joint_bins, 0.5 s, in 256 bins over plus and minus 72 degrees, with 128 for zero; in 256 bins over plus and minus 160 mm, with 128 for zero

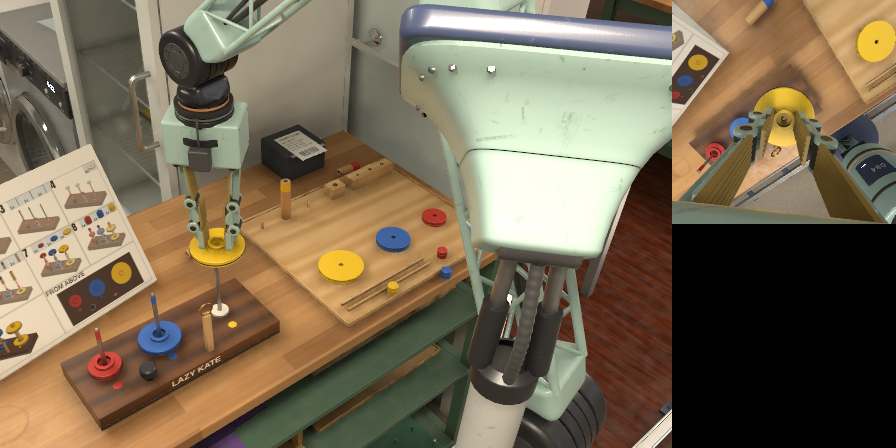R joints -12 16 115 -1 49 57, 626 121 223, 0 -1 -100, -70 -72 1, 32. Torso joints 22. Base. Camera -236 603 1012, 59 -52 -62, -64 -77 4

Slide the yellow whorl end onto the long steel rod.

127 129 129 128 126 129 33 128 128 128 128
